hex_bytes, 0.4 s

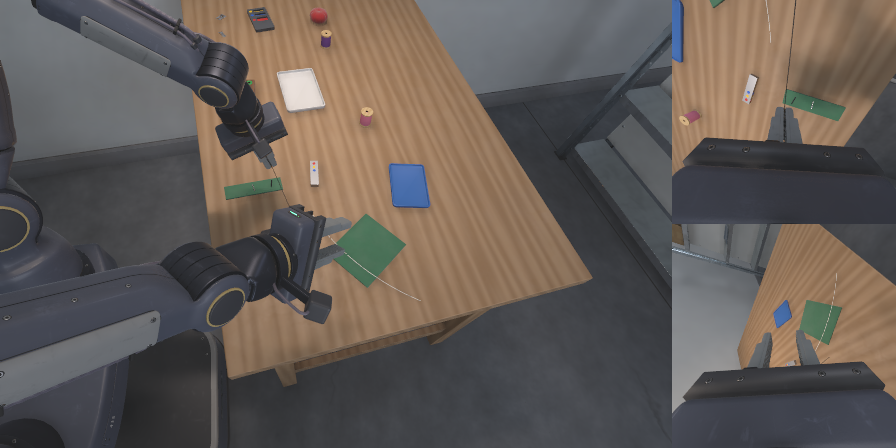R 37 472 247, 64 54 54, -16 79 -59, 34. L -92 584 474, 22 97 11, -89 24 -39, 1. Camera 681, 6 87 50, 100 -7 0

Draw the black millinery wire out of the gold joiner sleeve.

7C07A6B046B2886AF1B0D8C93CC7E5ADA7CB728FFF
